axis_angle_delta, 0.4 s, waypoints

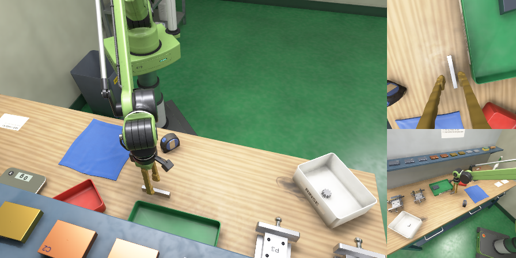R 884 -292 54, -1 0 -100, 71 -70 0, 34. Camera 1351 -375 837, -59 30 -75, 48 88 -2

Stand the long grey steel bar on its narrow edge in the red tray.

position: 0.8 0.4 -3.1; rotation: 0.05 -1.00 -0.03 0.2
